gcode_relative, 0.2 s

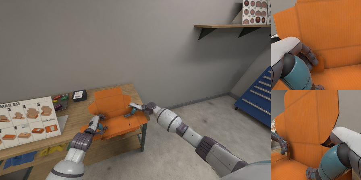R 694 -66 863, -10 81 -58, 79 41 45, 30, tips 31 36 152, 30 87 155, 6 86 155. L 626 104 878, 36 -42 -83, -93 -21 -30, 54, tips 21 -22 153, 30 -99 154, 6 -94 154. Base. Head -15 37. Camera 149 -24 1532, 77 -21 -60, -26 -97 0

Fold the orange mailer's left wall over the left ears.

T1 G91 G1 X0.0 Y0.0 Z0.0 A0.0 B0.0 C0.0 S36.9
T2 G91 G1 X-12.1 Y24.0 Z3.9 A0.9 B3.6 C-2.0 S52.8
T2 M100 (index) 0.1 3.3 0.2
